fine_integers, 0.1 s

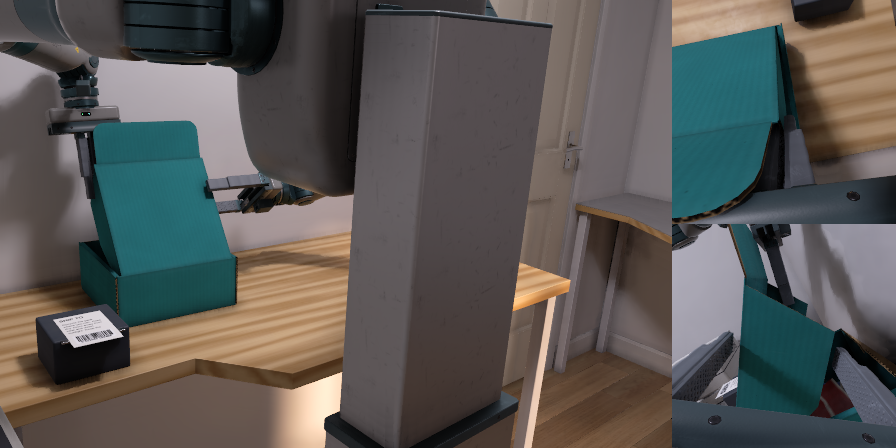R 626 -111 202, 9 100 0, 78 -7 -62, 116. L 670 105 228, -22 -1 -97, 12 99 -4, 3. Base. Camera -571 583 547, 71 -65 -27, -66 -75 6
62581,-11109,20167,-14910,-6420,-7710,11575,66997,10490,22839,-1799,-29130,404,262,0,0,0

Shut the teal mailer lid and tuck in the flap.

62634,-10760,20150,-14924,-6418,-7713,11575,67026,10492,22660,-1876,-29260,550,503,0,5,5
